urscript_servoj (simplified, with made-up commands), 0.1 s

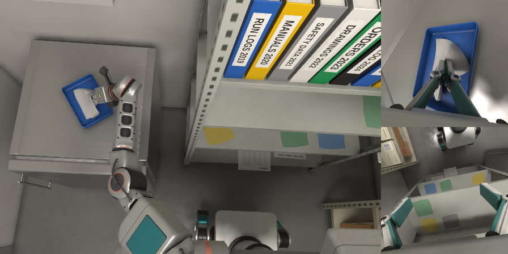R joints 145 38 -97 101 -94 138 -165, 365 -208 539, 0 0 -100, 0 100 0, 144. L joints 53 40 -43 50 42 -97 -122, 657 719 41, 10 68 -73, 46 -68 -57, 2. Torso joints 361. Camera 212 372 1258, 27 -5 -96, 4 -100 6
right: servoj([2.5377, 0.6676, -1.6968, 1.7585, -1.6348, 2.4067, -2.8756])
right: rq_move(0)
left: servoj([0.9219, 0.7028, -0.7518, 0.8656, 0.7366, -1.6884, -2.1290])
left: rq_move(252)
set_torso([0.361])

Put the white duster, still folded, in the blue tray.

left: servoj([0.9190, 0.6947, -0.7555, 0.8607, 0.7269, -1.6775, -2.1192])
left: rq_move(220)
